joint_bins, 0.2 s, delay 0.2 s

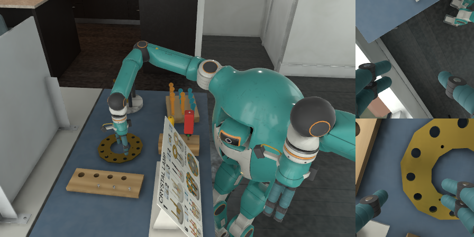R joints 88 87 -85 110 95 -70 145, 438 -349 83, 0 2 -100, -26 -97 -2, 69, tips 0 -44 145, 12 42 147, -12 42 147. L joints 127 92 -76 97 -63 115 -125, 400 357 412, 0 0 -100, -96 -28 -1, 60, tips 0 39 145, 12 -38 146, -12 -38 146. Torso joints 457. Base. Camera 829 515 933, -50 -62 -60, -79 62 2

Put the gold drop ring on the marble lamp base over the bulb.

128 128 128 128 128 128 128 140 128 128 128 128 128 128 128 128 128 128 128 128 128 128 128 128 122 128 128 128 128 128 128 128 128 128 128 128 128 128
